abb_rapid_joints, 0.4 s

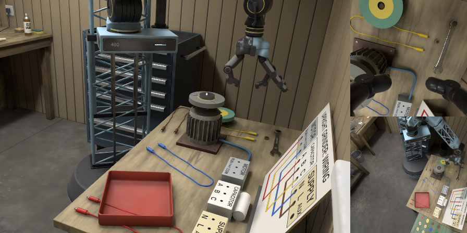R joints -8 39 31 100 -24 47 -15, 647 348 218, 0 2 -100, 44 90 2, 51, tips 0 -38 160, 30 125 157, 0 36 162, -30 123 159. Torso joints 564. Base. Camera 1642 -234 575, -87 28 -40, 28 96 7
MoveAbsJ [-7.8,38.6,30.8,99.9,-24.2,47.3,-14.7], vmax, fine, tool0;
g_MoveTo 51.0;
Set_thumb [0.0,-38.0,160.4];
Set_index [30.3,124.6,157.0];
Set_middle [0.0,36.4,162.5];
Set_ring [-30.3,122.8,158.8];
Set_torso [564.1];
Set_base [0.0,0.0,0.0];

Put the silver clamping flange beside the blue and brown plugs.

MoveAbsJ [-4.5,33.8,26.0,107.1,-20.6,43.5,-5.1], vmax, fine, tool0;
Set_thumb [0.0,-38.0,160.2];
Set_index [30.3,124.4,157.7];
Set_middle [0.0,36.3,162.1];
Set_ring [-30.3,125.0,157.2];
